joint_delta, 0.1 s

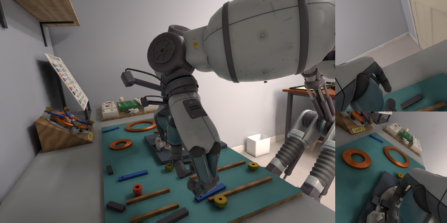R joints 137 9 -118 86 98 -102 162, 738 2 33, -3 0 -100, -3 -100 0, 2, tips 24 42 133, 27 71 135, 9 56 78. L joints 132 46 -103 91 76 -105 143, 801 336 89, 9 -12 -99, 15 -98 14, 7, tips 24 -38 133, 26 -78 135, 8 -54 92. Torso joints 363. Base. Camera 923 626 313, -30 -92 -25, -94 33 -9

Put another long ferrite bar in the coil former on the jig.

R499500500499500501499498t501506498i501494497m500500500 L485485500471492512495499t500500500i500501500m500500501 B500500500
